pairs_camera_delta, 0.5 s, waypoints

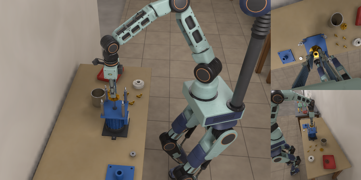R -109 10 1409, 1 74 67, 9 -67 74, 21. Base. Camera 1212, 0 -75 -66

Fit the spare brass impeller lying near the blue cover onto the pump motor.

position x=+1 y=+20 z=+19 grip=-11 | base forward=+0 left=+0 turn_left=+0.0
